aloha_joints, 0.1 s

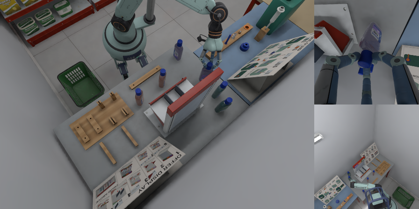R joints -44 14 83 -39 63 -16, 500 295 174, 47 -15 -87, 28 96 -1, 27, tips 0 -24 146, 19 11 146, -16 10 145. Torso joints 86. Base. Camera 854 -183 975, -31 15 -94, 41 91 1
[-0.773, 0.242, 1.455, -0.687, 1.094, -0.281, 0.19, 0.000, -0.024, 0.146, 0.019, 0.011, 0.146, -0.016, 0.010, 0.145, 0.086, 0.000, 0.000, 0.000]

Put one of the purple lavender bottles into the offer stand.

[-0.716, 0.159, 1.424, -0.589, 1.086, -0.559, 0.08, 0.000, -0.012, 0.142, 0.005, 0.002, 0.140, -0.005, 0.002, 0.140, 0.086, 0.000, 0.000, 0.000]
